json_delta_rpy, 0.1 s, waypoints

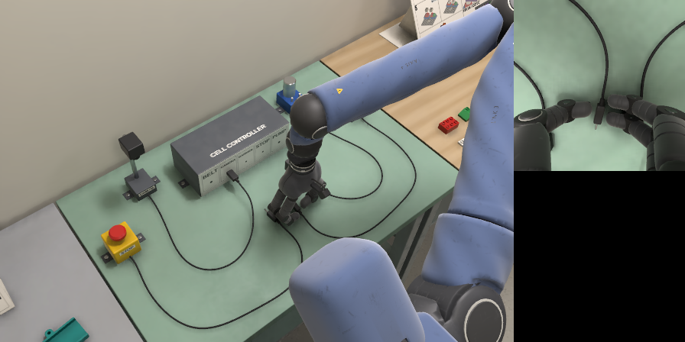R 528 -304 2, 0 0 -100, -3 100 0, 21, tips 0 -23 159, 15 21 160, -15 22 160. Base. Camera -29 246 1147, 49 -37 -79, -61 -79 -1

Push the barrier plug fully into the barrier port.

{"arm": {"position": {"x": -0.2, "y": -0.1, "z": -2.1}, "rotation": {"roll": 0.1, "pitch": 0.1, "yaw": 0.1}, "grip": 0.08, "thumb": {"thumb_x": 0.0, "thumb_y": 3.7, "thumb_z": 0.1}, "index": {"index_x": 0.0, "index_y": -4.6, "index_z": 0.0}, "middle": {"middle_x": 0.0, "middle_y": -4.7, "middle_z": 0.0}}, "base": {"forward": -0.1, "left": 0.7, "turn_left": 0.0}}
